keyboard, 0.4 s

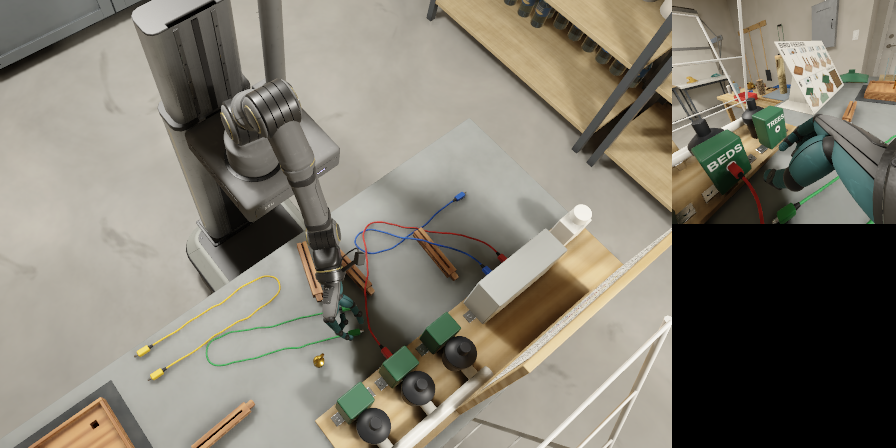R 89 1244 349, 66 61 -44, -55 0 -83, 19, tips 12 17 104, 13 61 106, 5 37 61. Base. Camera 1350, 4 90 43, 100 -4 0

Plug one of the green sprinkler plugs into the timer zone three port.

> a32 f11 w7 k1 q15 l2 middle 0 0 1
